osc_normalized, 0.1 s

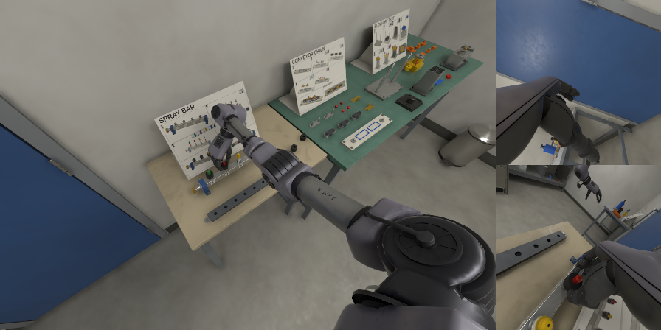R 580 -380 942, 0 0 -100, 4 100 0, 18, tips 15 23 125, 23 70 125, 5 43 74, -11 40 66, -27 37 59. L 503 376 930, 42 55 -72, -89 9 -45, 96, tips 15 12 123, 26 -105 124, 5 -106 125, -16 -106 122, -40 -102 103. Base. Head -53 56. Camera 203 -57 1655, 34 -44 -83, -80 -60 0

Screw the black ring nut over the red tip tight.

[0.003, -0.003, -0.001, 0.004, 0.002, -0.146, 0.75, 0.000, 0.000, 0.000, 0.000, 0.000, 0.000, 0.000, 0.000, 0.000, 0.000, 0.000, 0.000, 0.000, 0.000, 0.000, 0.000, 0.000, 0.000, 0.000, 0.000, 0.000, -1.00, 0.000, 0.000, 0.000, 0.000, 0.000, 0.000, 0.000, 0.000, 0.000, 0.000, 0.000, 0.000, 0.000, 0.000, 0.000, 0.000, 0.000, 0.000, 0.000, 0.000]
